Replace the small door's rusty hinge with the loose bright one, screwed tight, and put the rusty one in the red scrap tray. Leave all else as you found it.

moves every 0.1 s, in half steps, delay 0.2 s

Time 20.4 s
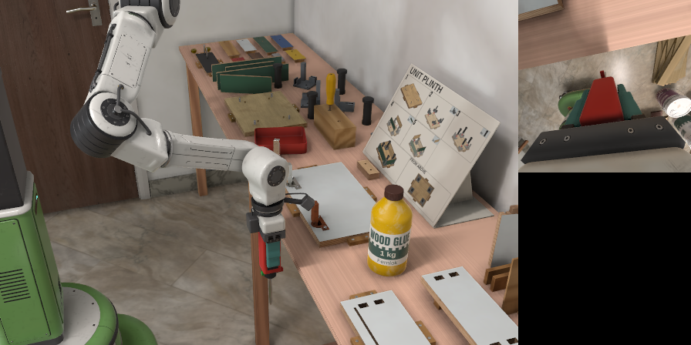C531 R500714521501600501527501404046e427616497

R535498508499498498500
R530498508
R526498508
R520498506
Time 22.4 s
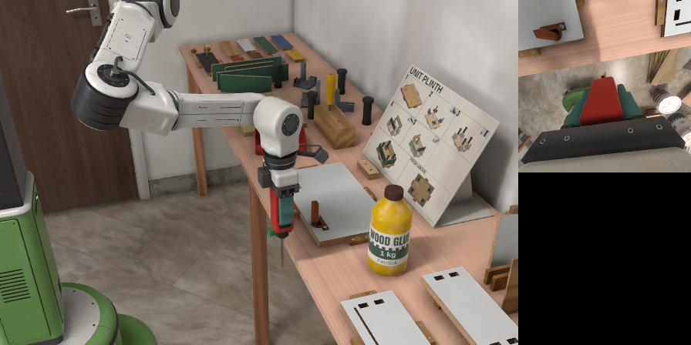C531 R507679523502600501529500404046e430596491

R544424535
R562442549
R576462560
R580474565
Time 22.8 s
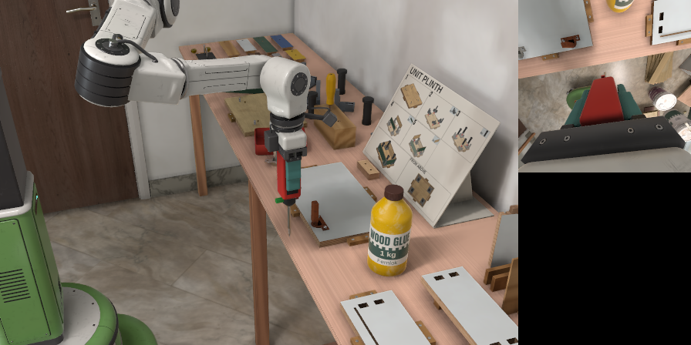C531 R514664528502600501529500404046e441587490

R583486566
R579496563
R563510551
R543524537
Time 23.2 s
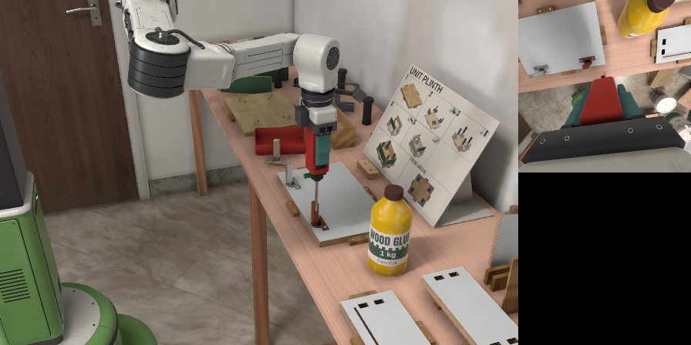C531 R534659544501600501529500404046e464587494

R523538518
R510546507
R501542502e504522505
R497532499e498514501
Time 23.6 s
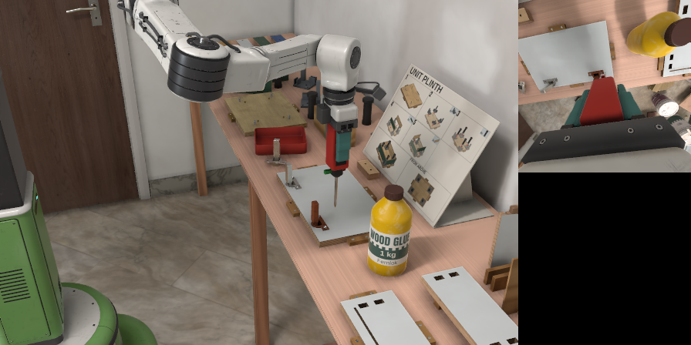C531 R540667549501600501529500404046e472593497

R497516499
hold
R500498500
hold
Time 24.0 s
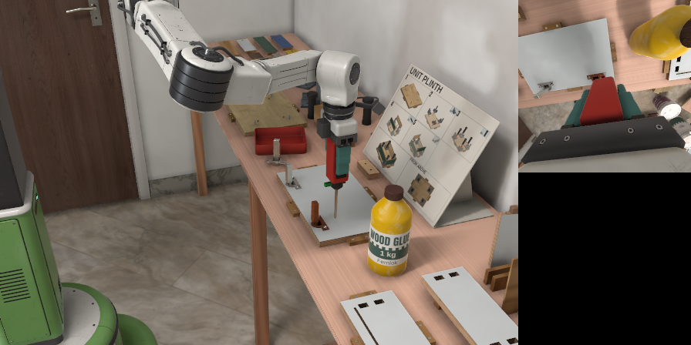C531 R540672549502600501529500404046e472596498

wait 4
R491502504
R482508508
R476514511
R476518511
R482520508
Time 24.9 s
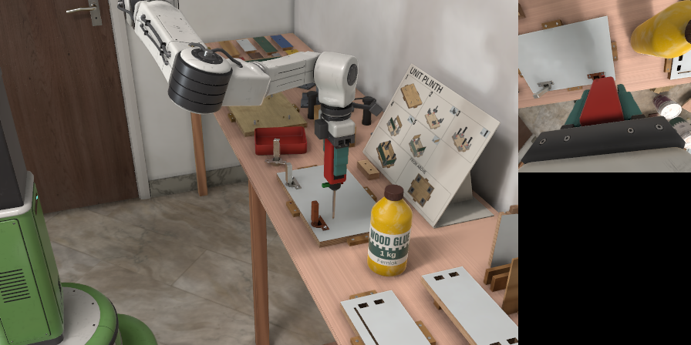C531 R538674550502600501529500404046e470597497

R489518505
R496510502
hold
hold
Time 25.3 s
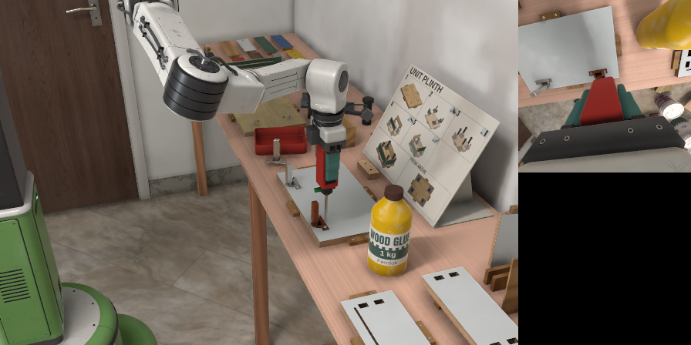C531 R534678552502600501529500404046e469600497

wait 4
R500502500
R500504500
R500508500501502502500
R500510500
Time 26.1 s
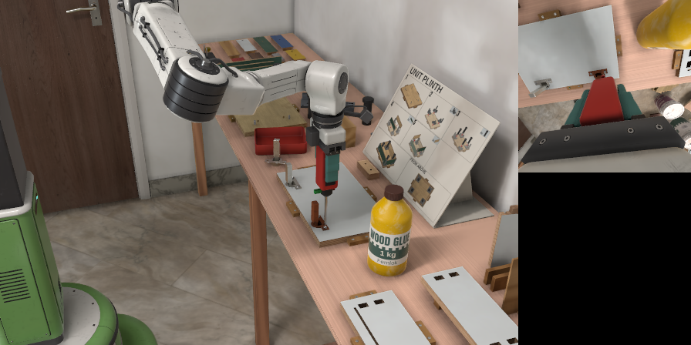C531 R534679552502600501529500404046e469600497

R498512501500500500500
R498512501
R498512501
hold
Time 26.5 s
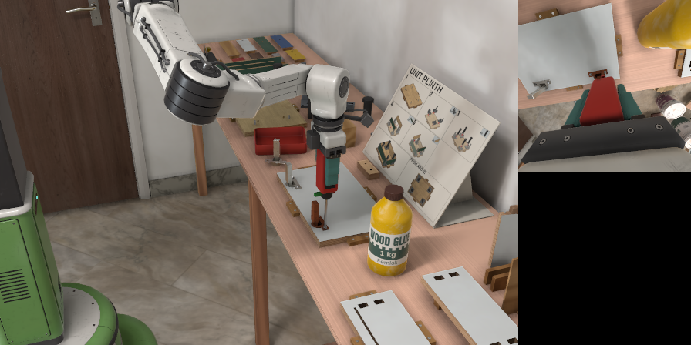C531 R534680552501600501528500404046e469601498

hold
hold
hold
hold
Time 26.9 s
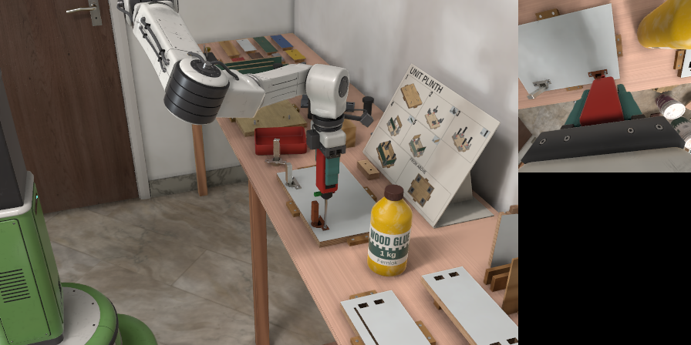C531 R534680552501600501528500404046e470601498

hold
hold
hold
hold
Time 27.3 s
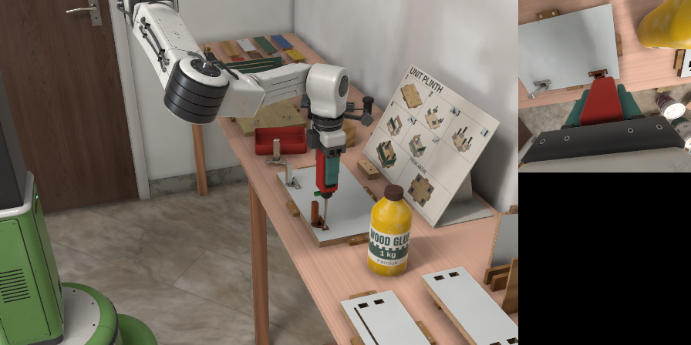C531 R535680552501600501528501404046e470601498

hold
hold
hold
hold
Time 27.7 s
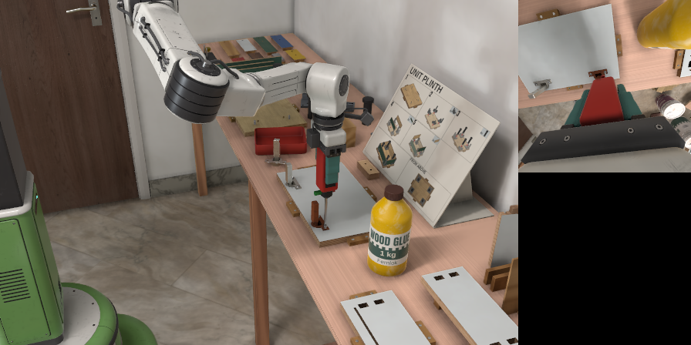C531 R535679552501600501528501404046e470601498

R498520501
R498520501
R498520501
R497520499
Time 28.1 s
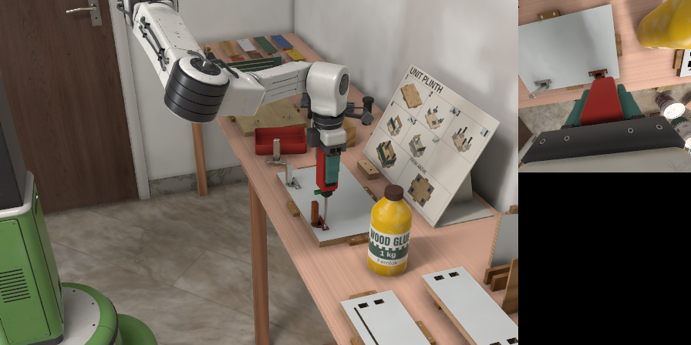C531 R535679552501600501528500404046e470600498

R497518499
hold
R498518501
hold
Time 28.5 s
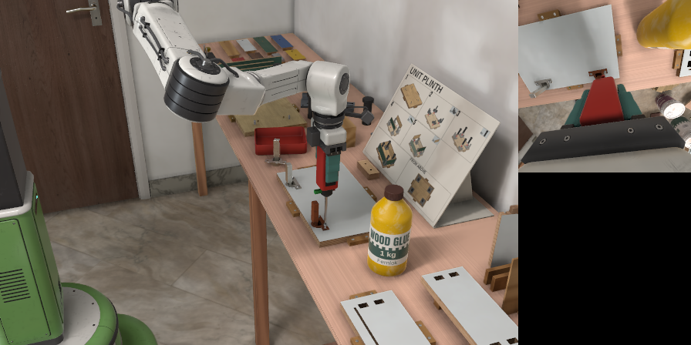C531 R535678552501600501528501404046e470600497

R498516501
hold
R498514501
hold
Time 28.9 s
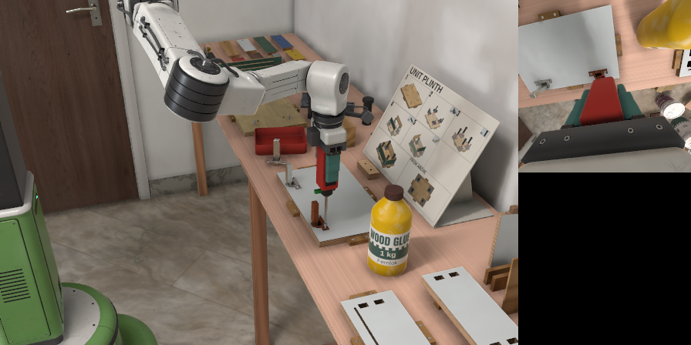C531 R535678552501600501528500404046e470600497

hold
hold
hold
hold
